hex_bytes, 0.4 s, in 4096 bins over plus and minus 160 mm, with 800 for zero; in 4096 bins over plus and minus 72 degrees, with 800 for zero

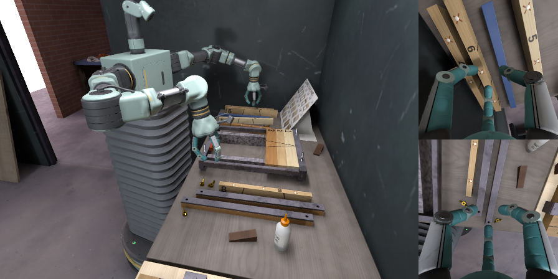R -1 443 699, 22 97 -10, -52 3 -85, 44, tips 0 -30 147, 26 15 146, -26 15 147. L 291 558 1552, 3 100 -1, -7 -1 -100, 44, tips 0 30 147, 26 -15 146, -26 -15 147. Base. Camera 663, -1 48 88, 100 3 0

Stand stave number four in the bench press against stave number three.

8007FB800800800800B098008008008008008008008008007CD7138B37FF7DF8C2AFF800800800800800800800800800800800800
